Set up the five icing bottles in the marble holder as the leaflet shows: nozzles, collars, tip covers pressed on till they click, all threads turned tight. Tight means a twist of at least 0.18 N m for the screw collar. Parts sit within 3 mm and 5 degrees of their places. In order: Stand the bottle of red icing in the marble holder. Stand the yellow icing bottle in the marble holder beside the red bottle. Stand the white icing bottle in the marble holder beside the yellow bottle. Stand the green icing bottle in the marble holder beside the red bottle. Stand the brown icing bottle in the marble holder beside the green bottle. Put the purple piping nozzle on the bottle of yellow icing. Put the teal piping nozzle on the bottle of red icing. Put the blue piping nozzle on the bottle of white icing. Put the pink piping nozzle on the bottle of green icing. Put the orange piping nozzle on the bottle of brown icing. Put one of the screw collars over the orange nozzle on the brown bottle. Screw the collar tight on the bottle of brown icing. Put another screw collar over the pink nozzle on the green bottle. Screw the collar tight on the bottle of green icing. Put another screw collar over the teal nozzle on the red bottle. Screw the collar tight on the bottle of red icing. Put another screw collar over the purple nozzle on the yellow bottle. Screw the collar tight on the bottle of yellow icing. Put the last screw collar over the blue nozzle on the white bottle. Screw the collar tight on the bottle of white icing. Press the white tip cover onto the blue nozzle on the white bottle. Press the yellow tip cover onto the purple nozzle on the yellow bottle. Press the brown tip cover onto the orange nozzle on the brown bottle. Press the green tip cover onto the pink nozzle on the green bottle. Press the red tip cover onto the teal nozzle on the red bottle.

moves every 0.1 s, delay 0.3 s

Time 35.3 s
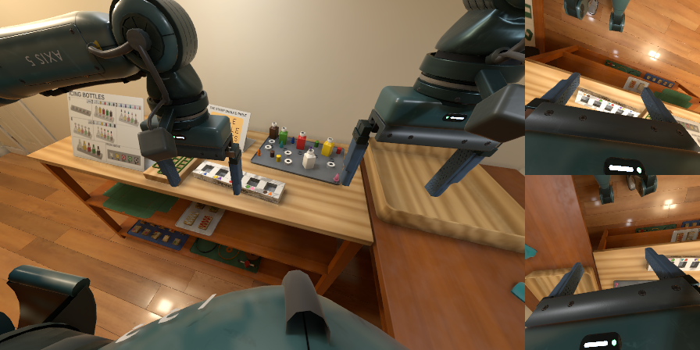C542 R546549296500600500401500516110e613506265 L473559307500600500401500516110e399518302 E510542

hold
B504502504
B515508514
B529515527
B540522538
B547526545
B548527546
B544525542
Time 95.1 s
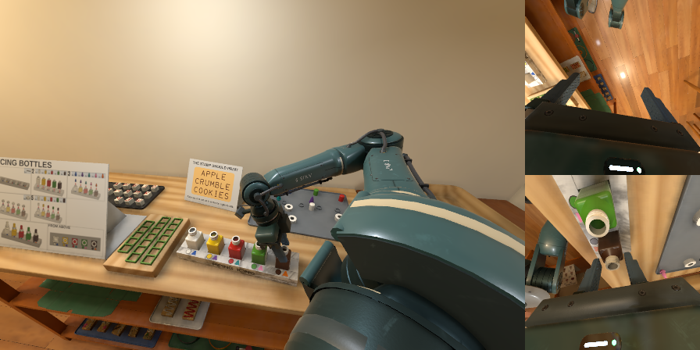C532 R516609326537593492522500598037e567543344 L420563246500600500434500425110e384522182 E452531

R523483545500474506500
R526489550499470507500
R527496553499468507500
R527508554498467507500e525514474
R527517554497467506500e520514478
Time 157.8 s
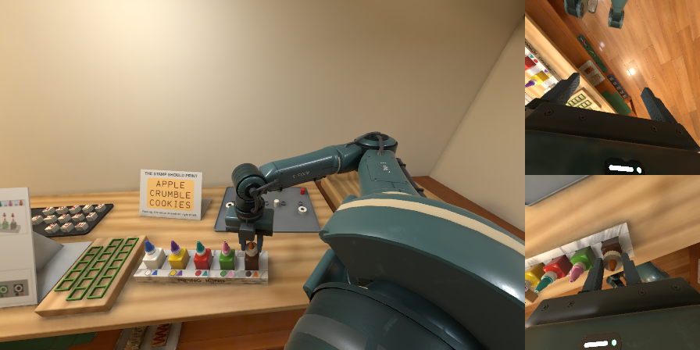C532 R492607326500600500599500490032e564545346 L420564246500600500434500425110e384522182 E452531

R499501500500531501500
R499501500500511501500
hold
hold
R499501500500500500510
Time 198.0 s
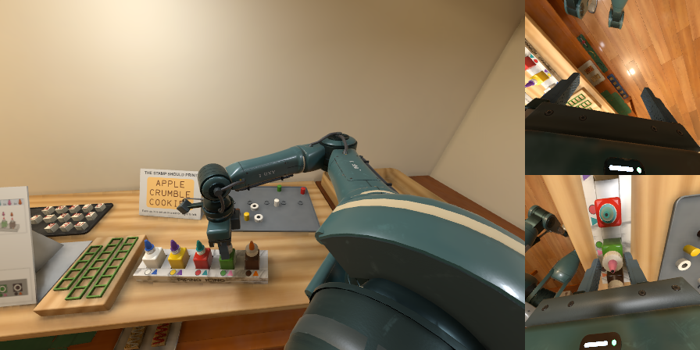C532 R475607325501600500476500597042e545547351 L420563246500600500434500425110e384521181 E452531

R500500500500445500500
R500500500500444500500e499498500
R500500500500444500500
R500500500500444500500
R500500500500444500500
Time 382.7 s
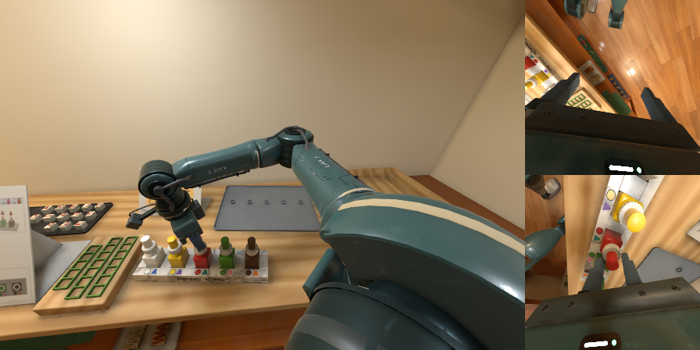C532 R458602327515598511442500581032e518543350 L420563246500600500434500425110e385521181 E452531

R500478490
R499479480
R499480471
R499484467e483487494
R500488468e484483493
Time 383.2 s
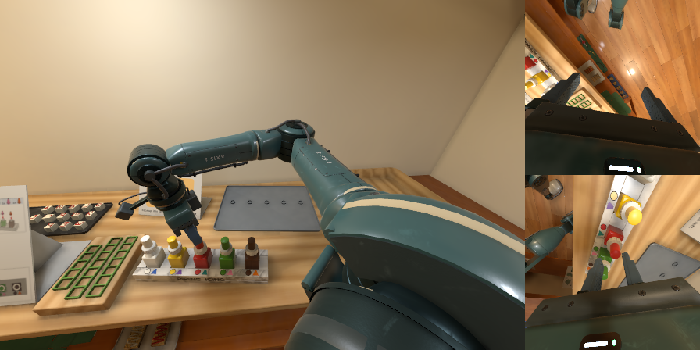C532 R458593325514598511442500581034e517539350 L420563246500600500434500425110e385521181 E452531

R500492474e487481493
R500495482e492486495
R500497491
hold
hold
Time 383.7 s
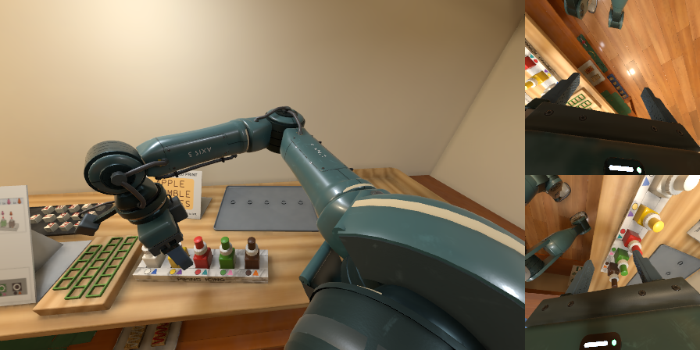C532 R457585308515598511442500581070e510532347 L420563246500600500434500425110e385521182 E452531

hold
hold
hold
hold
hold
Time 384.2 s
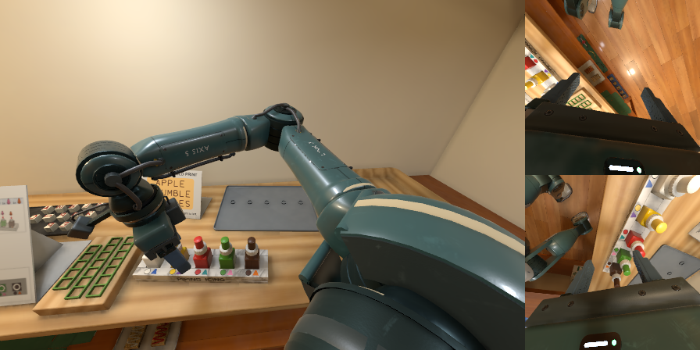C532 R457584307515598511442500581070e509530346 L420563246500600500434500425110e385521181 E452531

hold
hold
hold
hold
hold
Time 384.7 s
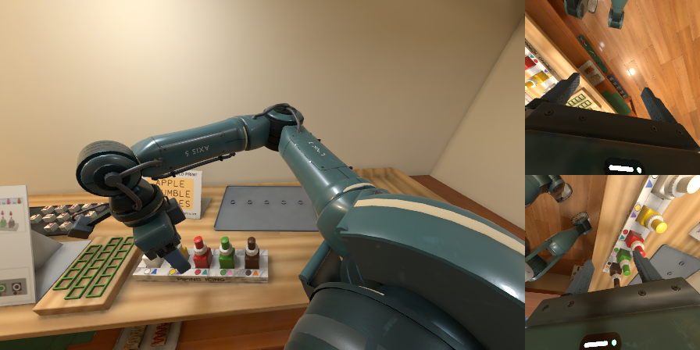C532 R457584307515598511442500581070e509530346 L420563246500600500434500425110e385521181 E452531

done
